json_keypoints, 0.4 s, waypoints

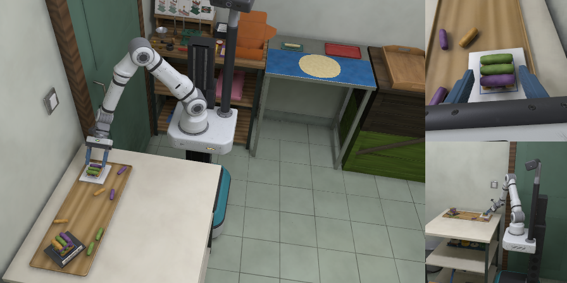R 444 -387 888, 77 -1 -64, -2 -100 -1, 68. Base. Camera 1472 268 2180, -70 -8 -71, -16 99 5
{"arm": {"points": [351.6, -386.1, 965.3, 444.4, -343.3, 888.5, 442.9, -431.1, 887.9]}, "base": [0.0, 0.0, 0.000]}

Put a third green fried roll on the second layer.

{"arm": {"points": [418.3, -346.6, 1011.6, 507.3, -319.6, 924.7, 495.9, -403.5, 928.3]}, "base": [-0.1, 0.0, 0.000]}
